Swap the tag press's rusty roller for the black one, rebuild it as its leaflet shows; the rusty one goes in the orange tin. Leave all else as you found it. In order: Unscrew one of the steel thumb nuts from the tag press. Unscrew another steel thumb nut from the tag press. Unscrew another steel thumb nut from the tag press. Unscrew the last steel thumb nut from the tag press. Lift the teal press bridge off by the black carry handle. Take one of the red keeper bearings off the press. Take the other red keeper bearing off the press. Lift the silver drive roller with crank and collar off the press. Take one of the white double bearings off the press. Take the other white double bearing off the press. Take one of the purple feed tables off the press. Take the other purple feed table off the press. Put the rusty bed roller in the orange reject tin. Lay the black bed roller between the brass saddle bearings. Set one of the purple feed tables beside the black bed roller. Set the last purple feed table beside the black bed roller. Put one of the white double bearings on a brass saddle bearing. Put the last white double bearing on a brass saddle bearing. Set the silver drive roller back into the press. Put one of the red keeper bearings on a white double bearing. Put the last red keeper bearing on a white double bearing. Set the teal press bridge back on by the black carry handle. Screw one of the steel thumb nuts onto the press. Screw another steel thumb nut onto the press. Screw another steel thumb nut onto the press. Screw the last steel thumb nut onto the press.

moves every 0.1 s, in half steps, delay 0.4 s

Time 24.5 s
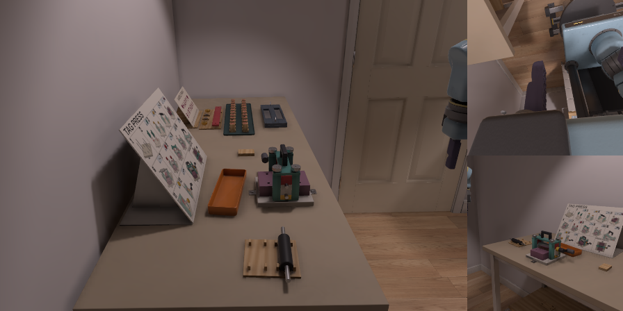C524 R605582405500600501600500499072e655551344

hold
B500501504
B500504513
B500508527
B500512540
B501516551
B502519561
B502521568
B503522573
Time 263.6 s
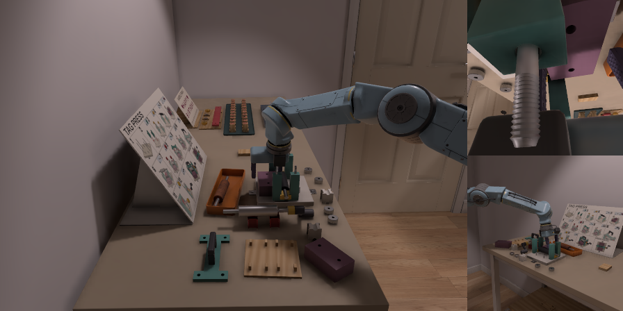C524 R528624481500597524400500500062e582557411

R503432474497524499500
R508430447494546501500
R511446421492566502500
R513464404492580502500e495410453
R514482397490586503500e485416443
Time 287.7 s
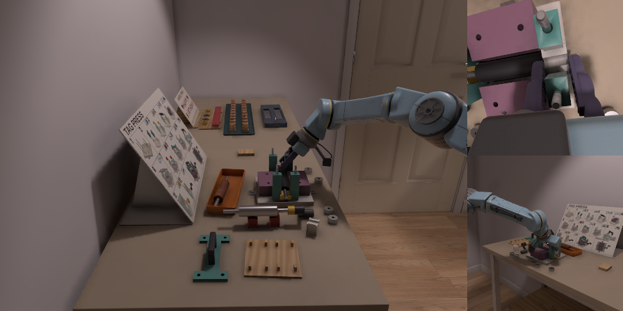C524 R533621491438579500500500600023e603564422

hold
hold
R500500500500500500510
R500500500500500500509
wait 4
R501500497
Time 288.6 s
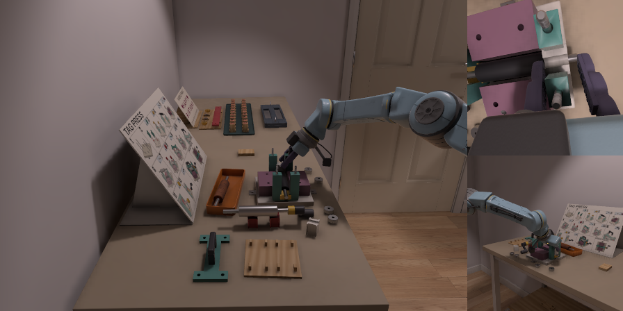C524 R533621491438579500500500600033e603564422

R499498494
R499488494
R501474497
R502462499
R502452499
R500436491500510496500
R501426479498522492500
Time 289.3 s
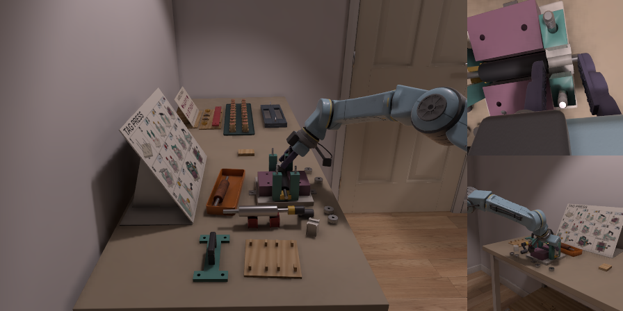C524 R533621490438579500500500600033e604562422

R503438465498534487500
R505466455497544484500
R504480449496550482500
R507490441493558481500
R510504435488564479500
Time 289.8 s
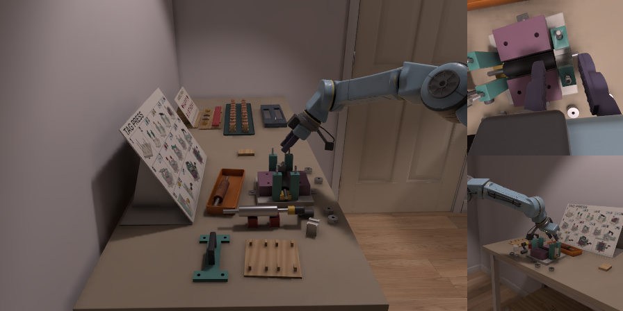C524 R533605488441580505509500600033e606546419

R510512430485570478500
R510520424481576480500
R511526421480578481500
R512538412473586482500
R513548400468596484500
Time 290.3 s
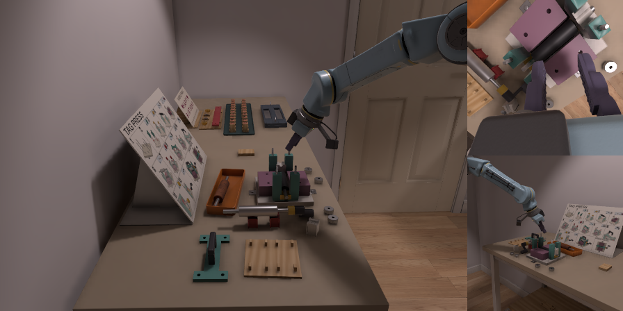C524 R536600473462589525556501583033e598520401

R512558396467600492500
R510562402468594498500
R510562420471576501500
R504552445481552503500
R500534469489530501500
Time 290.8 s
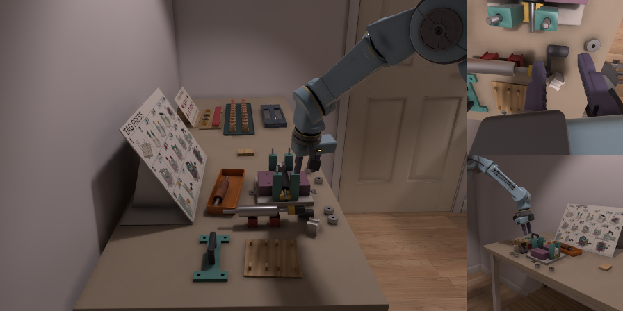C524 R539607453492597522596502527033e575515381

R500516487
hold
hold
R499502498
R499514498
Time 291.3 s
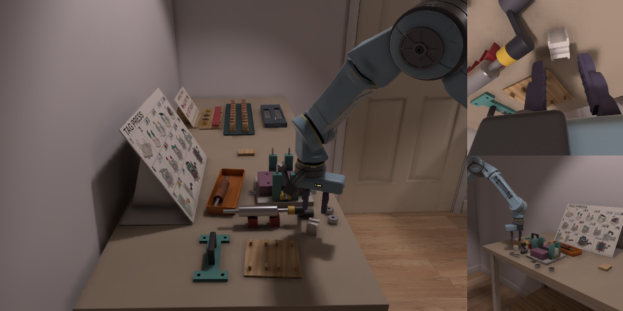C524 R541622432500600501590500457033e568518376

R499528498
R499536498
R501536497
R504524498
R506512499
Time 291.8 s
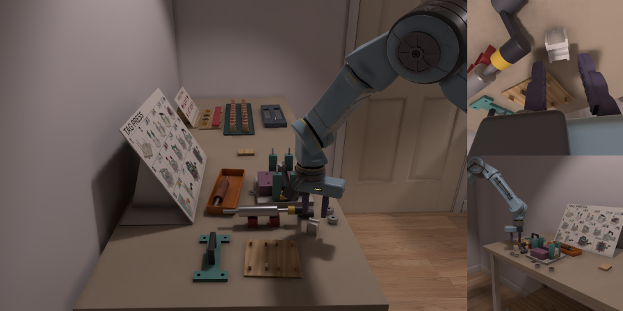C524 R541624432501600500590499457033e567519377

hold
hold
R500500500501500502467
hold
hold
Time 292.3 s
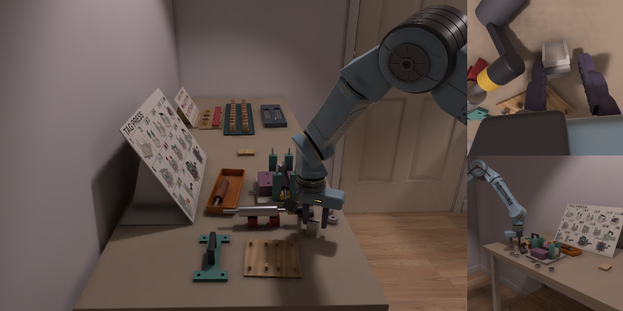C524 R542631431501600500590499457033e566523379

hold
hold
hold
hold
hold
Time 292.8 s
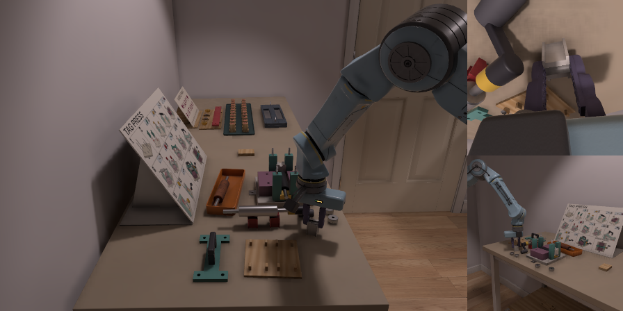C524 R542631431500600500590500457024e566523379

R500476500
R499452503500496500500
R496434511500480500500
R493430521500460500500
R488428535498434501500
R485432543498412501500
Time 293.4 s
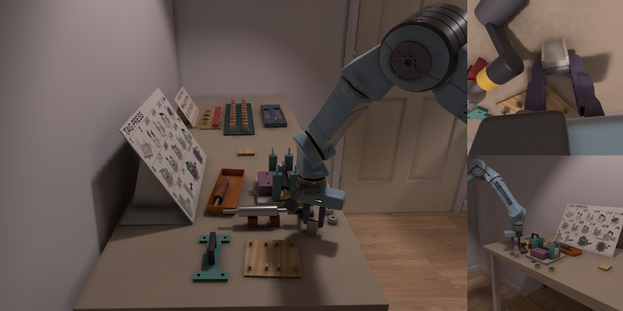C524 R542629431500600500590500457023e567522378

R484438550500402500500
R483446551501402502500
R483454551501400502500
R484464550501400502500
R483474548499404503500
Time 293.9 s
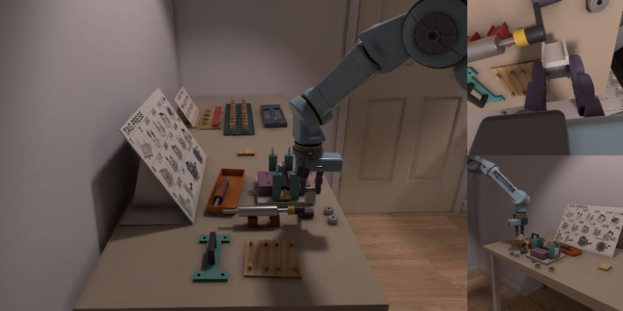C524 R540611438500600499600500503023e575515380

R483482548499406503500
R486500545501412502500
R487518537501422502500
R490532525501446502500
R495540513501472502500
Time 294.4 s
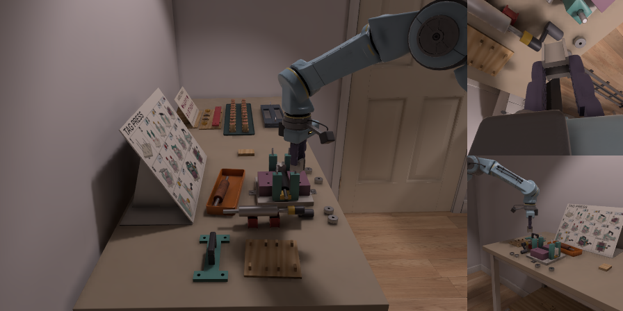C524 R536599450500600500564500577023e581520391

R499528503
hold
R500500500500500500500
hold
hold
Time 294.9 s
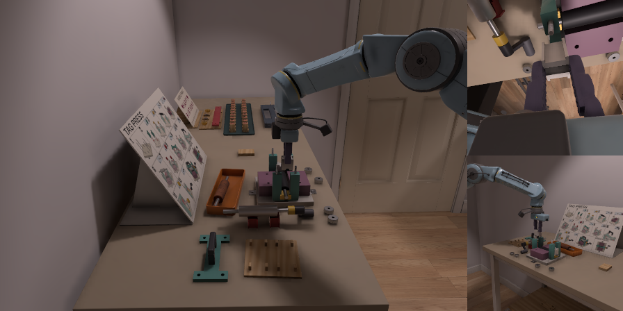C524 R532604460500600500501500600023e582531400

R500502500
R500506500
R500510500
R500512500
R500512500
R500508500
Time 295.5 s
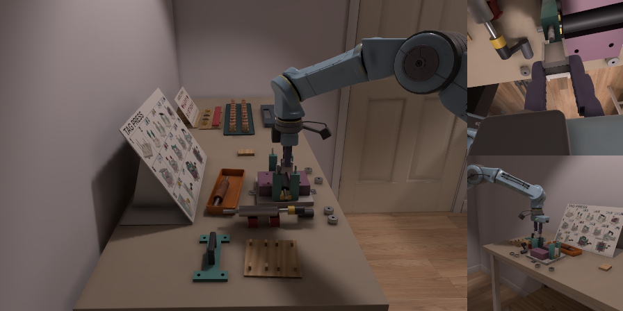C524 R532605460500600500500500600023e581531400

R500504500
hold
hold
R500516500
R500534500
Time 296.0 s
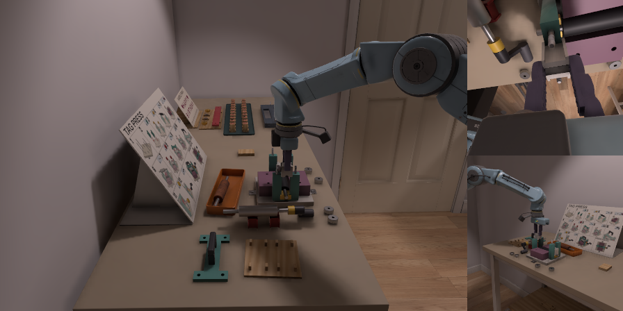C524 R532608460500600500500500600023e581533400

R500548500
R500550500
R500546500
R500536500
R502520499
